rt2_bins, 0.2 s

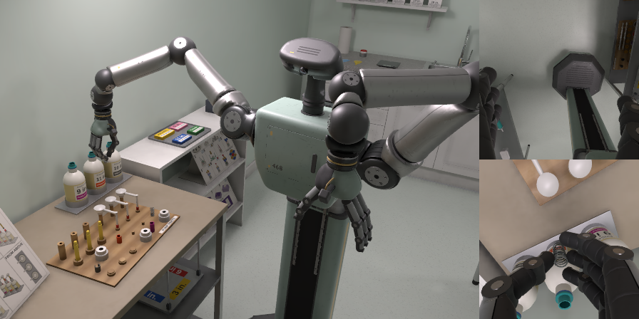R 221 -747 214, 4 0 -100, 98 -19 4, 11, tips 0 -14 145, 23 10 146, 0 15 147, -23 10 146. L 425 233 420, 0 0 -100, 0 -100 0, 126, tips 0 76 145, 23 -74 147, 0 -74 147, -23 -74 147. Base. Camera 1174 481 940, -75 -49 -44, -56 82 5

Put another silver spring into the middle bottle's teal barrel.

0 124 94 140 128 128 128 255 128 128 128 128 128 128 128 128 128 128 128 128 128 128 128 128 128 128 0 128 128 128 128 128 128 128 128 128 128 128 128 128 128 128
